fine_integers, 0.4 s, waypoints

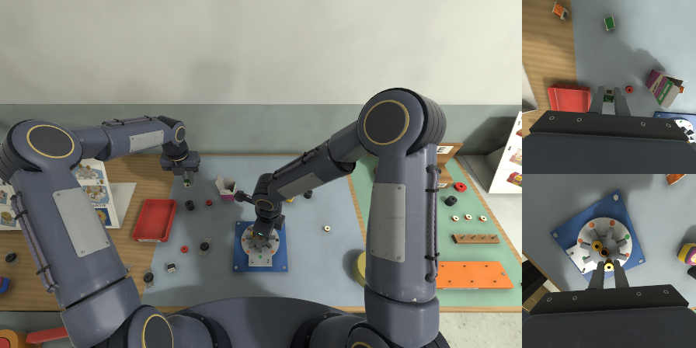R 376 -19 876, 0 0 -100, 92 -38 0, 17. L 561 253 901, -1 1 -100, -1 -100 -1, 18. Base. Head 0 52. Camera 48 1 1591, 61 0 -79, 0 -100 0
37628,-1876,87648,26097,17464,-74,1673,56121,25342,90070,-31360,86,83,1784,0,0,0,12,9079

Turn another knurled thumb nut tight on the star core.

37709,-1803,87606,31115,3844,32,871,56157,25393,90073,-31365,86,80,915,-1,9,1,-96,9064
